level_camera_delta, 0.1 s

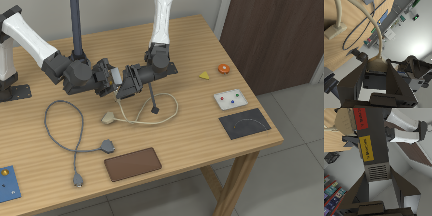R 12 1321 1248, 84 15 52, -37 -53 76, 56. L 30 1451 1272, -90 15 -40, 9 -85 -52, 52. Camera 2391, 10 76 65, 99 -13 0

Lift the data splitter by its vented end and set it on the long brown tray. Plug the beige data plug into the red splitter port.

R500500500498499499490 L500502501505499502490
